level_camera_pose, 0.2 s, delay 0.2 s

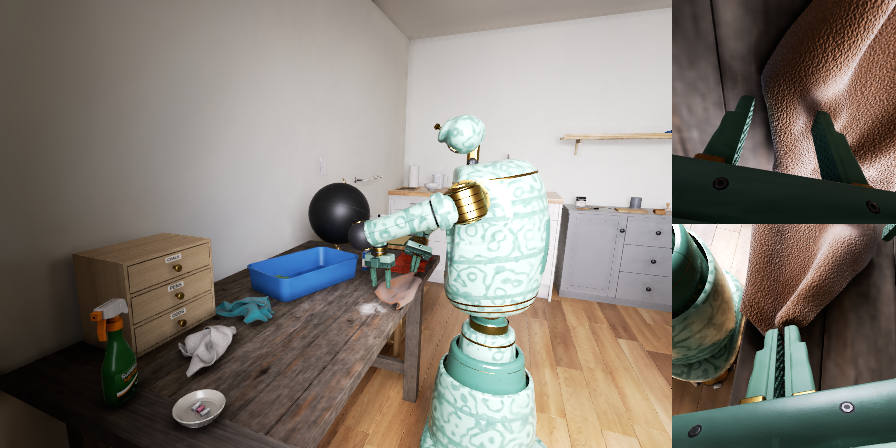R 330 495 1501, -31 71 -63, -95 -29 14, 4. L 179 512 1379, 9 100 -4, 80 -9 -59, 50. Base. Camera 539, 0 19 98, 100 0 0
R582624625469571437405471514004 L545628595509600496580491441050 B500500500

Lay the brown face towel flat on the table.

L545630595508600496580491441050
